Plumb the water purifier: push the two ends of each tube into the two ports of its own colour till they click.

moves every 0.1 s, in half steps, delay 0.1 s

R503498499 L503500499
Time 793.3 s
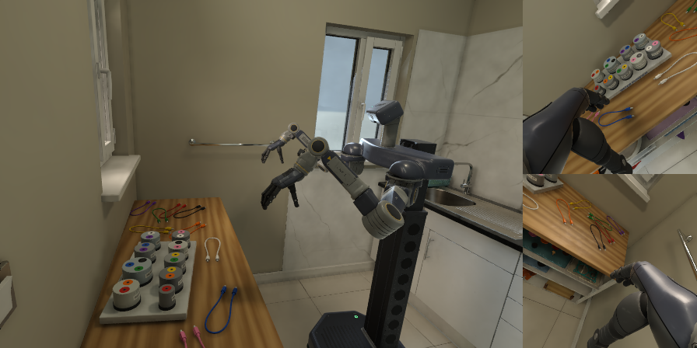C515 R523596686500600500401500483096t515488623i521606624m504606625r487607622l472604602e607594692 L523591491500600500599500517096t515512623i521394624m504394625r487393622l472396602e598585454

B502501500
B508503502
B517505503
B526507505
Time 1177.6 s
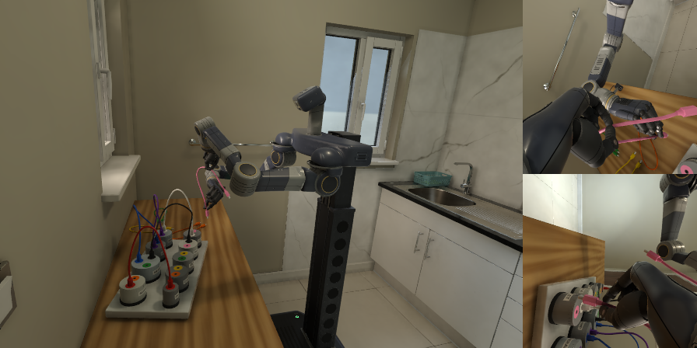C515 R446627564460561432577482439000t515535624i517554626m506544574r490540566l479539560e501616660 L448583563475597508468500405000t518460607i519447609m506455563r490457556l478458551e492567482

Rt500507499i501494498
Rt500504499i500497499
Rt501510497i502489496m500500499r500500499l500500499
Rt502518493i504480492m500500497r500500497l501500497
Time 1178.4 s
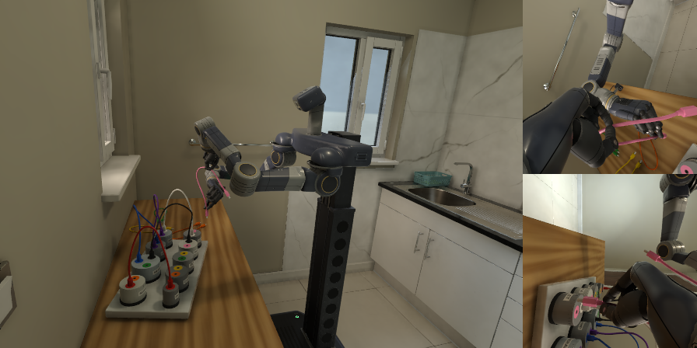C515 R446627564460561432577482439000t515537625i516553626m507544571r490540563l479539557e501616660 L448583563475597508468500405000t518460607i519447609m506455563r490457556l478458551e492567482

R499500490502502501500t501509497i502490496m500500497r500500497 L510510487502500508500
R492500477504504505500t500511497i501489496m500500497r500500497l500501498 L517526471507500520500
R486498460506506506500t499509497i500490496m500500497r500501498 L526544450512500532500e544562415
R479498449508508507500m500501498 L534558437515500543500e569584397
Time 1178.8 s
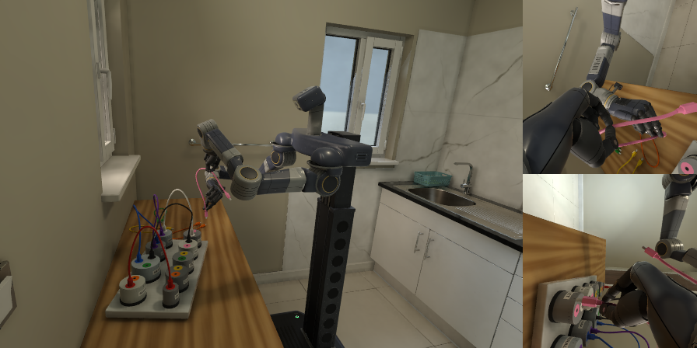C515 R445627562458562433576484437000t516537625i517554626m507544567r491540560l479539554e499615659 L449586561469594510468499405000t518460607i519447609m506455563r490457556l478458551e494571476

R477502448508506507500t501510497i502488496l500501499 L537566431516502548500e588600399
R479504453506506506500t501511497i502487496m500501499r499501499 L539570432518502549500
R481504461504504505500t501512496i502486495m500500498l500501499 L538568434518500549500
R485506466m500500498r499501498l500501499 L540568435516500548500
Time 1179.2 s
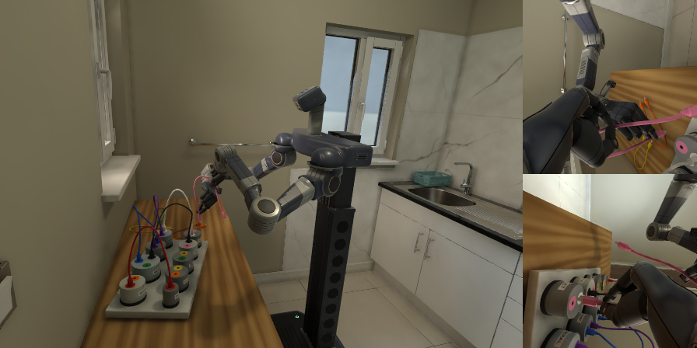C515 R439628551453563439574490433000t515537625i516553626m507545565r490541559l479540553e490613655 L454599547439577521468500405000t518460607i519447609m506455563r490457556l478458551e512592456

R486508469l500501499e476494477 L535560444515502543500
R486510471r500501498l500501499e480494479 L527550453512502535500
R490508481r500501499 L517532471506500522500
Rm500500499 L508512491501500510500
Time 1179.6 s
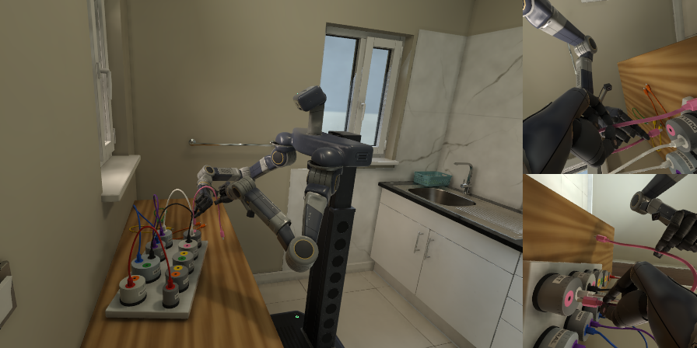C515 R435630544452563440573492433000t515537625i516553626m507545563r490542557l478542552e485611650 L460611534419550529467501406000t518460607i519447609m506455563r490457556l478458551e543619453

hold
hold
hold
L503500499
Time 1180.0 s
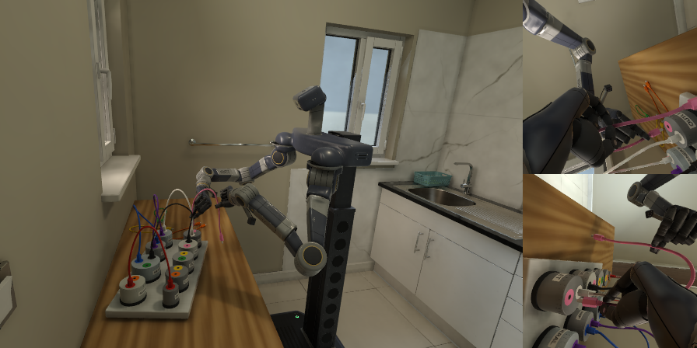C515 R434630543452563440573491432000t515537625i516553626m507545563r490543556l478542551e484611649 L461612533416547529467500406000t518460607i519447609m506455563r490457556l478458551e547622455

hold
R503498502
hold
R502498501
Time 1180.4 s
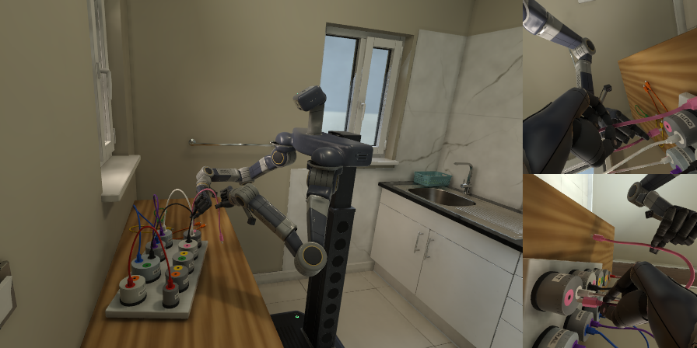C515 R435630543452563440573492432000t515537625i516553626m507545563r490543556l478542551e484611649 L461613533416547529467500406000t518460607i519447609m506455563r490457556l478458551e547622455

hold
hold
R503506502495502497500
R502512504491502495500
R502514504491500495500
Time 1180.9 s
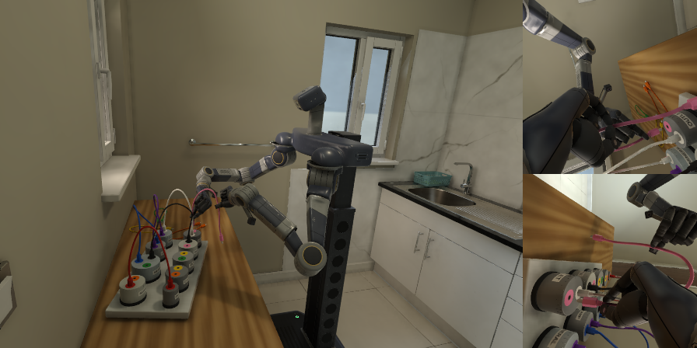C515 R435631543452563439573490432000t515537625i516553626m507545563r490543556l478542551e485612649 L461613533417547529467500406000t518460607i519447609m506455563r490457556l478458551e547622455

R501512503t501511497i502488496
R502508501498500499500t501509498i502490497m500500502r500500501l500499501
Rt501509497
Rt501511496i502489496m500500502l501499501
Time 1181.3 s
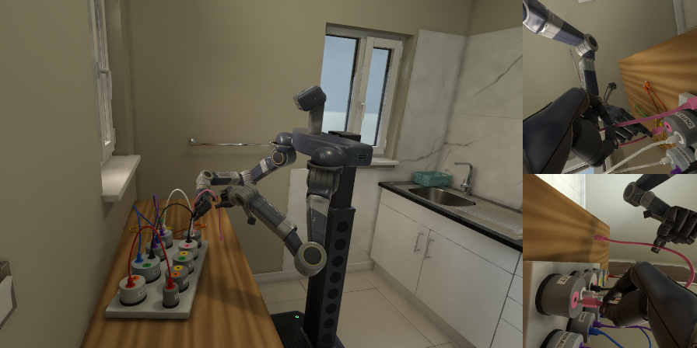C515 R435633544453561436572485433000t515536625i516553626m507545563r490543556l478542551e488616648 L461613533417547529467500406000t518460607i519447609m506455563r490457556l478458551e547622455

Rt501512496i502487496
Rt501513496i502487495m500500499r500500499l501500499
Rt500510497i501490496m500500499r500500499
R502500501497500498500t500513496i501489496m500500501r500500501l500501500
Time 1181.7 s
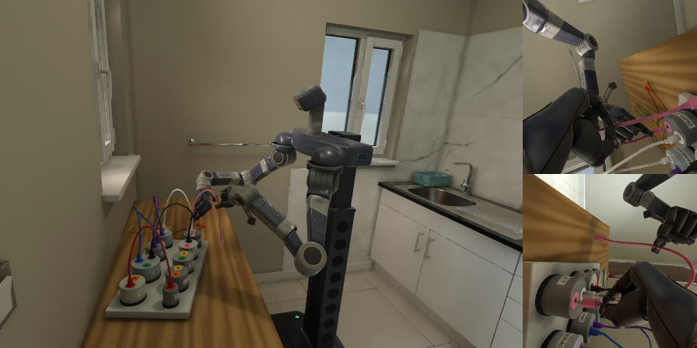C515 R435633544453561436572485433000t516535625i517551626m507545564r490542557l479541552e488616648 L461613533417547529467500406000t518460607i519447609m506455563r490457556l478458551e547622455

R501500503494500494500t500512497i501490497l500500501
R501504503494500494500t501514496i502489496
R502508501t501515496i502488496m500500499r500500499
R502512501501500498500t501513497l500500499
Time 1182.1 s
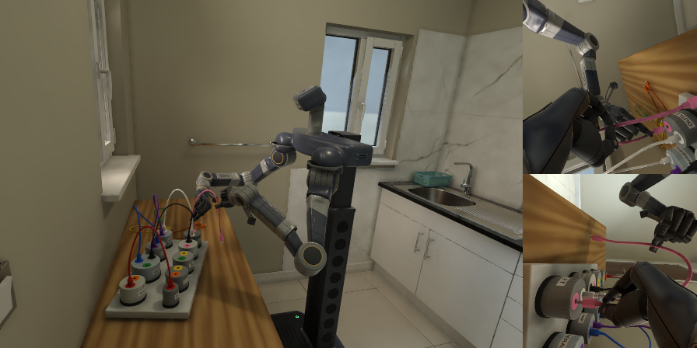C515 R435634544455561434572481433000t515536625i516553626m507545565r490542558l478541552e489617648 L461613533417547529467500406000t518460607i519447609m506455563r490457556l478458551e547622455

R502512501t501511497i502489496m500500499r500500499l501500500
Rm500500501r500500501
Rm500500502l501500502
Rm500499503r500499502l500499502
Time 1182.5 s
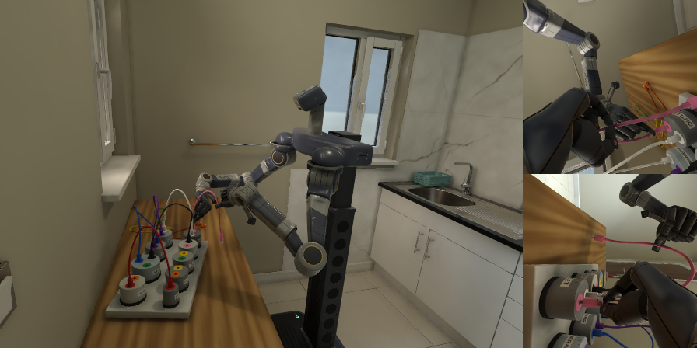C515 R435635544456561434572480433000t515536625i517553626m507545565r490542558l479541552e489618647 L461612533416547529467500406000t518460607i519447609m506455563r490457556l478458551e547622455

R500506500r500499502
Rm500499502r500499502l500499502
R502510501m500500502
R500518500r500500501
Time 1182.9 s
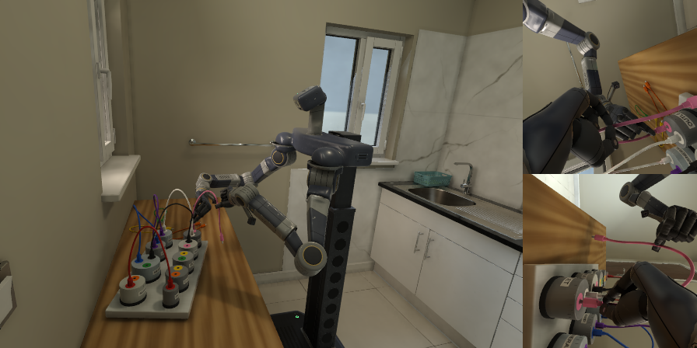C515 R435635544455561434572480433000t515536625i517552626m507544567r490541560l478540554e489618647 L461613533416547529467500406000t518460607i519447609m506455563r490457556l478458551e547622455

R500522500r500500501
R499524502t501511497m500500501e499504497
R499524502e498502499
Rt504511497i502488496
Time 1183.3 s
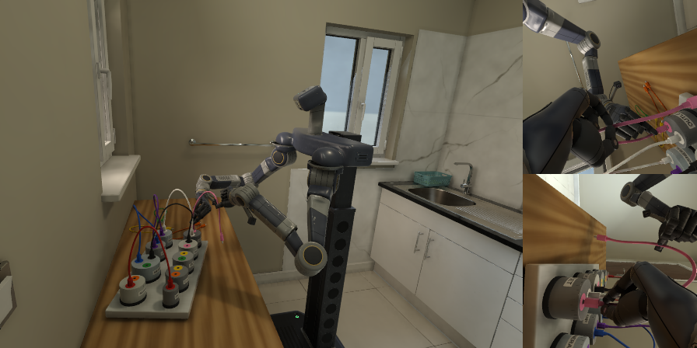C515 R435637544455560434572480433000t512537625i517552626m507544569r490541561l478540555e490619647 L461612533416547529467500406000t518460607i519447609m506455563r490457556l478458551e547622455

Rt507512497i502487496
Rt507513496i502486495m500500499r500500499
Rt508514496i503485494m500500498l501500499
R497518501t508515495i503483493
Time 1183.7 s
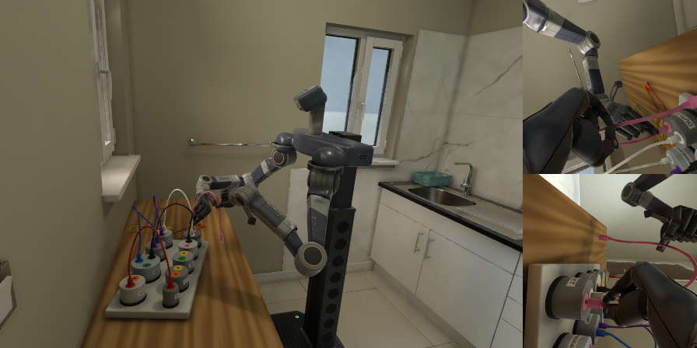C515 R434638544455560434572480433000t508538624i516553626m507544569r490541561l478540555e490619647 L461612533416547529467500406000t518460607i519447609m506455563r490457556l478458551e547622455

R499526502t508516495i503482493m500500498r500501499l500501499
R498534503t508516495i502480492r500501499l500501499
R494538506t510516495i503478491m500501498r500501498l500501499
R488534509t510511497i501482493
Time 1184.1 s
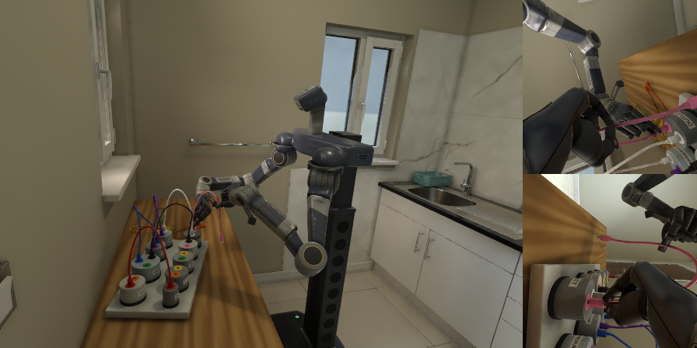C515 R435640545456560434572480434000t506541623i518555627m507544567r490542560l478540554e491620647 L461612533416547529467500406000t518460607i519447609m506455563r490457556l478458551e547622455

R482534511t510506499i501486495m500500501r499500500
R481532510r500499502l500499501
hold
Rm500500502l501499502
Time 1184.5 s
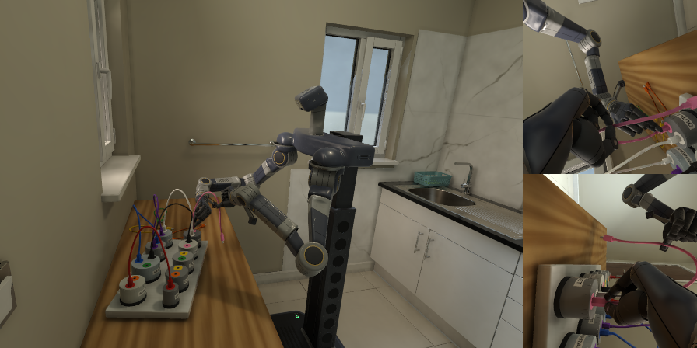C515 R434641546456560433573479435000t511544623i515560627m507544567r490542559l478541554e491621646 L462612533416547529467500406000t518460607i519447609m506455563r490457556l478458551e547622455

hold
hold
R487522499
R494512494
R499504490
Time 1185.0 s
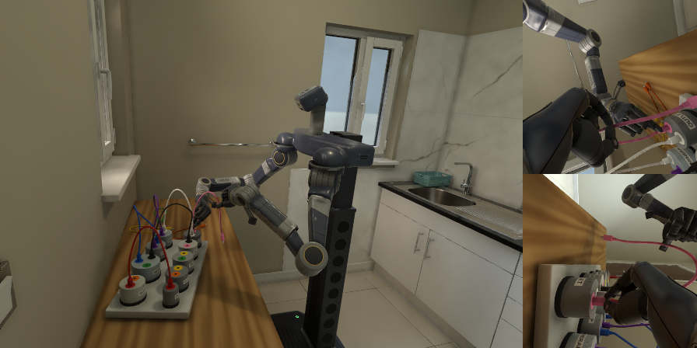C515 R434641546456560433573479434000t513544623i515560627m507544569r490541561l479540555e491621646 L461612533416547529467500406000t518460607i519447609m506455563r490457556l478458551e547622455

R503496488e492490502
R503492488e492490502
Re496494500
hold
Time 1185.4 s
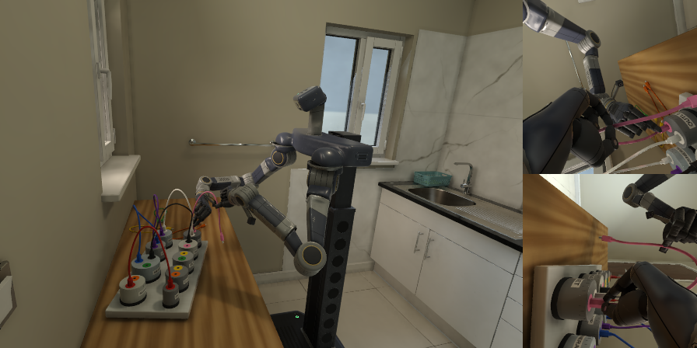C515 R435640545456561434572480433000t514540624i516555627m507544569r490541561l479540555e490619647 L460613533417547529467500406000t518460607i519447609m506455563r490457556l478458551e547622454

R500498496
Rm500500501r500500501
Rt501506498i501491497l500500501
Rt501497500i500502500m500500503r500500502l500500502
Rt501488500i499513500m500500504l500499503
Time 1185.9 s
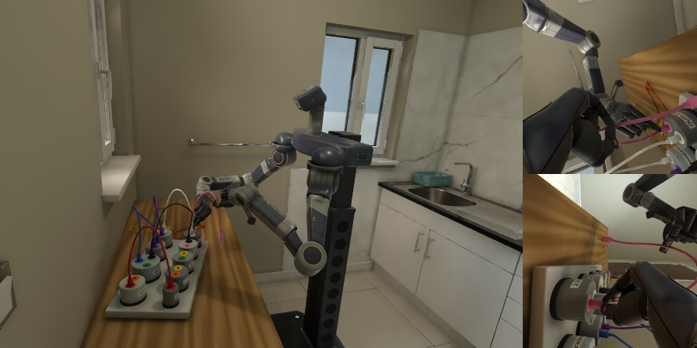C515 R435640545456562435572481433000t515539624i516553626m507544570r490541562l479540556e490619647 L461612533416547529467500406000t518460607i519447609m506455563r490457556l478458551e547622455

Rt501486500i499516499m500500504r499500502
Rt500485500i498517499r499500502l500500502
Rt500493500i499508499
Rr500500502
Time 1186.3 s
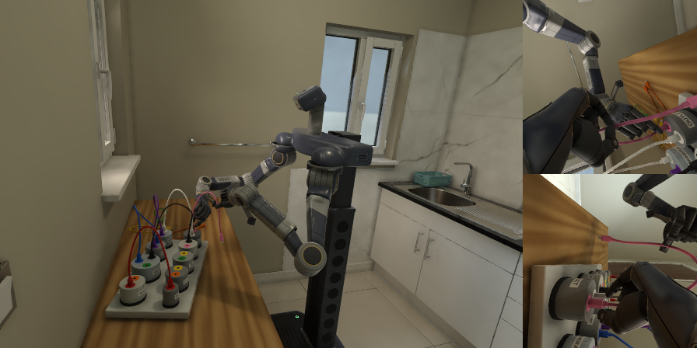C515 R435640544456561435572481433015t515526624i516568625m507544574r490541564l479539559e490619647 L461613533417547529467500406000t518460607i519447609m506455563r490457556l478458551e547622455

Ri500499500
R511494513t500501500r500499501
R524484535
R540472544501502498500 L496488500
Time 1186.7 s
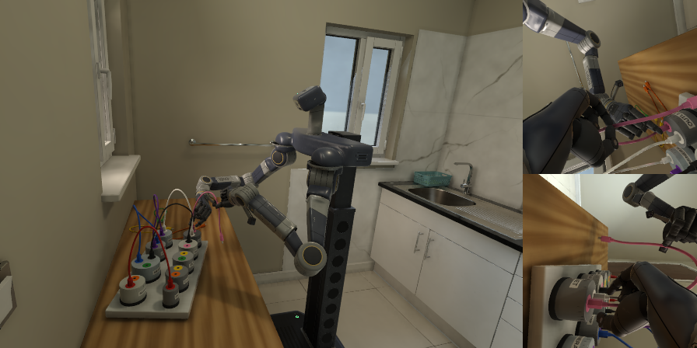C515 R435639545456561435572481433019t515523624i515570625m507544574r490541566l479539559e491619648 L461613533417547529467500406000t518460607i519447609m506455563r490457556l478458551e547622455

R555458536502506497500e536492542 L487472499
R562452513503510490500e525484537 L476460498498498499500
R564454486506514485500e506478526 L467450497499498497500
R565456468507518483500e489472519 L460454498498494487500
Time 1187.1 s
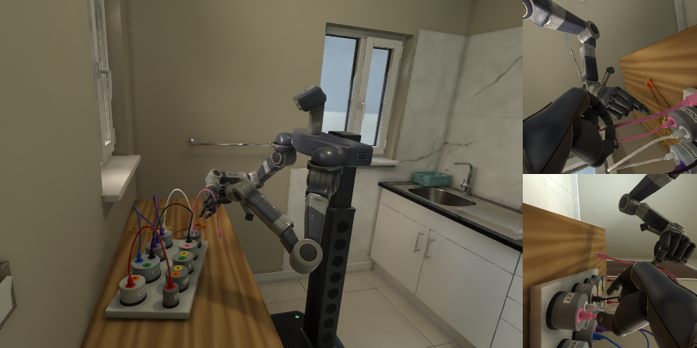C515 R446631552455564437568479430018t515524624i515570625m507544574r490540566l479539559e499618656 L457607533417547528468499405000t518460607i519447609m506455563r490457556l478458551e541618453

R568456463507518483500 L457468498495490476500
R569454464507518483500 L458482501493486468500e429424491
R568454465507520483500 L464496502492482465500e438430499
R563458467506518482500 L471506502491482467500e449442505
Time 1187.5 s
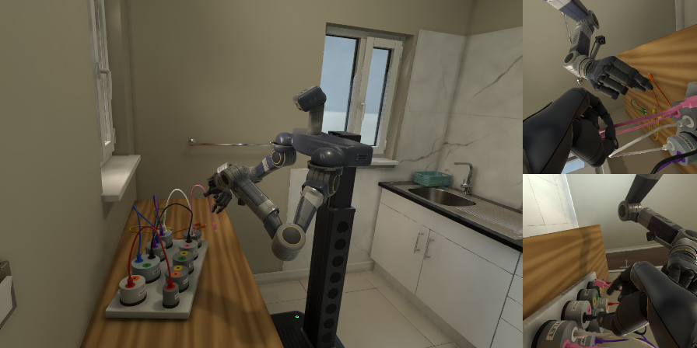C515 R460622545455573448555476420018t515524624i515570625m507544574r490540566l479539559e494611659 L448601532424561521474501403000t518460607i519447609m506455563r490457556l478458551e526603450

R555462472505516484500 L479508500493486473500
R537474480503512490500 L487504499496492484500
R518488489
hold
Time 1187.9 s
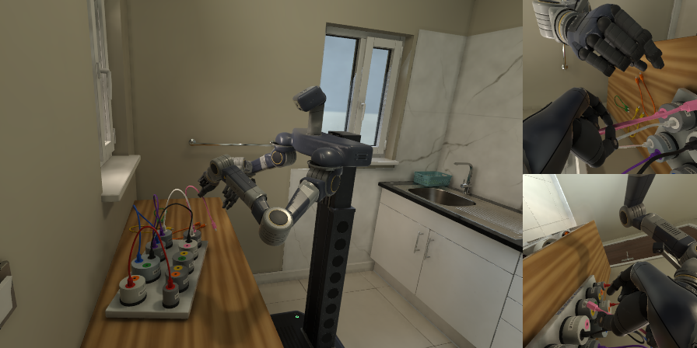C515 R471615539457579456543475413018t515524624i515570625m507544574r490540566l479539559e485603657 L443603532436576510484500401000t518460607i519447609m506455563r490457556l478458551e517594452

R503500502 L504498500500500500500
hold
hold
hold
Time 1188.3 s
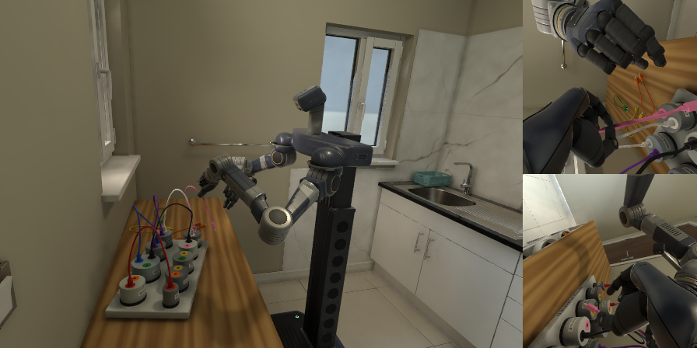C515 R471614539457579456542475413018t515524624i515570625m507544574r490540566l479539559e485603656 L443603532436577510484500401000t518460607i519447609m506455563r490457556l478458551e517593452

hold
hold
R503500499 L503500499
R503502499501500498500
hold
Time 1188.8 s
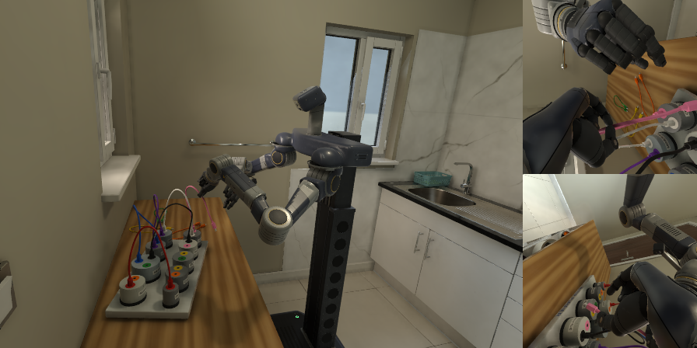C515 R471615539457579456542474413018t515524624i515570625m507544574r490540566l479539559e485603656 L443603532436577510484500401000t518460607i519447609m506455563r490457556l478458551e517593452

R500498500500500500500
hold
R499502497497500501500t500496500i500504500
R489512487489502503500
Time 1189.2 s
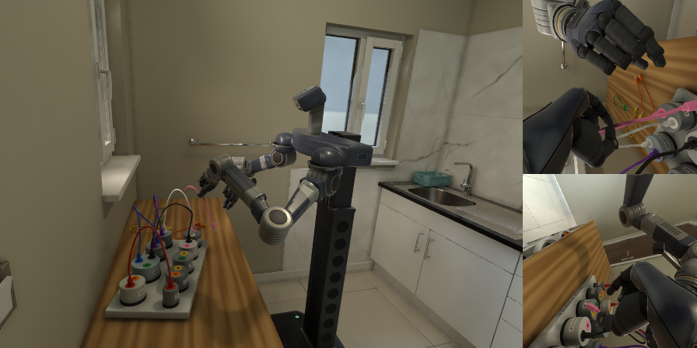C515 R471615539458579456542474413018t515524624i515570625m507544574r490540566l479539559e485603656 L443603532436577510484500401000t518460607i519447609m506455563r490457556l478458551e517593452

R475522476481506505500
R465530468475506507500
R464530466475506507500
R469526470481504505500
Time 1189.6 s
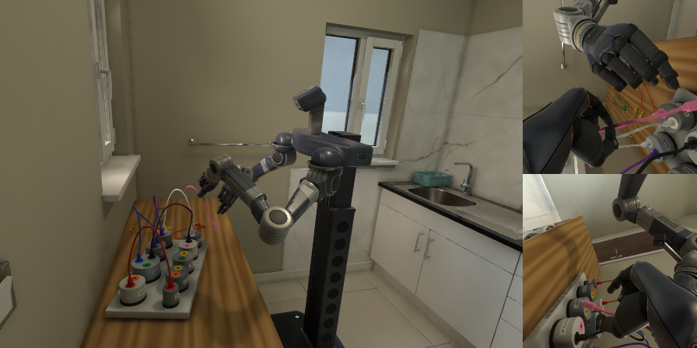C515 R463620532453569445540462417024t515520624i515574625m507544574r490540566l479539559e491615653 L443603532436577510484500401000t518460607i519447609m506455563r490457556l478458551e517593452

R471522474488502505500
R475518476
R480516479e482498483
R488508489e487496490
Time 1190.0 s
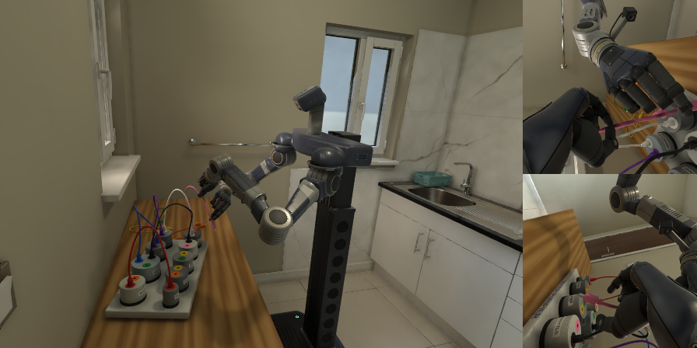C515 R458624527451565442540458419024t515520624i515574625m507544574r490540566l479539559e491617651 L443603532436577510484500401000t518460607i519447609m506455563r490457556l478458551e517593452

Re495498497
hold
hold
hold
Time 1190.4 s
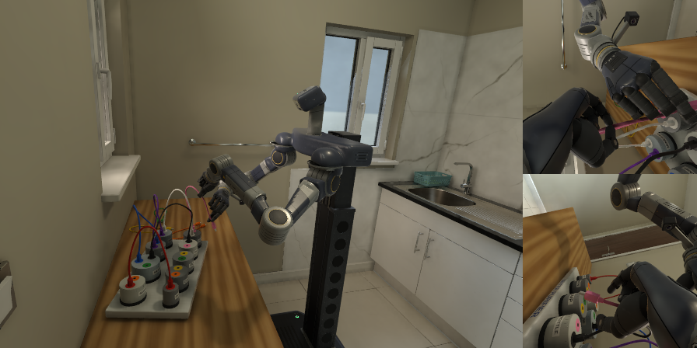C515 R457625526451565442540458419024t515520624i515574625m507544574r490540566l479539559e489617649 L443603532436577510484500401000t518460607i519447609m506455563r490457556l478458551e517593452

Rt500502500
Rt500506500i500496500
hold
R504500500t500505500i500496500
Rt500504500i500496500
Rt500504500i500496500
